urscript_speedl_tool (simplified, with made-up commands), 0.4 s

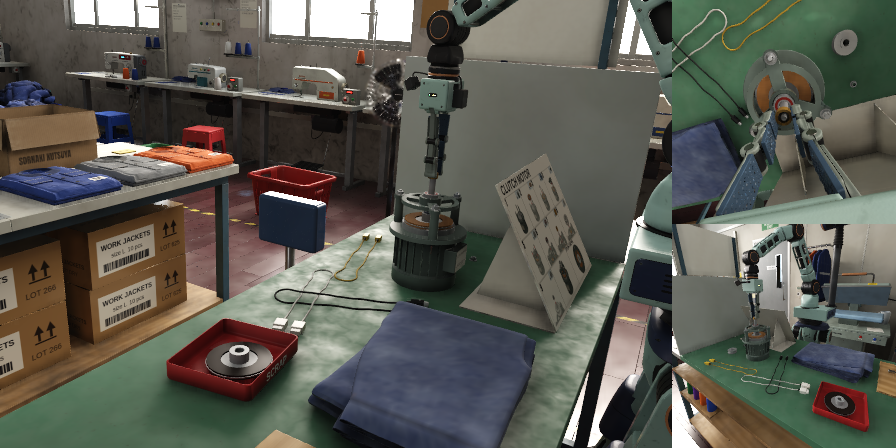R 223 259 1237, 0 100 0, 52 0 85, 21. Base. Camera 520, 1 31 95, 100 -5 0

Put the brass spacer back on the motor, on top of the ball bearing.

speedl(in_tool([-0.001, 0.001, 0.023, 0.00, 0.00, 0.00]), a=5)
rq_move(255)
set_base([0.000, 0.000, 0.000])
